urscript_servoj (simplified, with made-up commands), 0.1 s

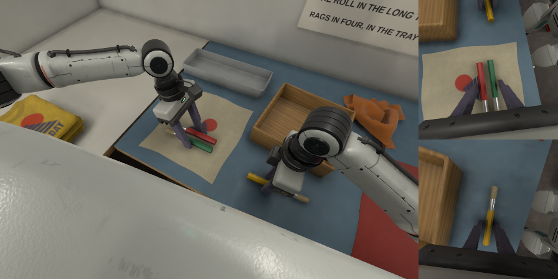R joints 45 24 -63 116 54 -107 169, 352 -62 13, 1 6 -100, -100 7 0, 34. L joints 61 55 -76 109 83 -76 -45, 412 192 16, -3 -26 -97, -99 11 0, 61. Torso joints 374. Base. Head 22 58. Camera 134 26 509, 49 20 -85, 37 -93 0
right: servoj([0.7834, 0.4114, -1.0952, 2.0184, 0.9484, -1.8667, 2.9541])
right: rq_move(188)
left: servoj([1.0730, 0.9623, -1.3200, 1.9047, 1.4420, -1.3189, -0.7894])
left: rq_move(134)
set_torso([0.374])
set_base([0.000, 0.000, 0.0000])
set_head([0.3844, 1.0133])

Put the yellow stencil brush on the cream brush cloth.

right: rq_move(194)
left: rq_move(140)
set_base([0.000, 0.000, 0.0001])
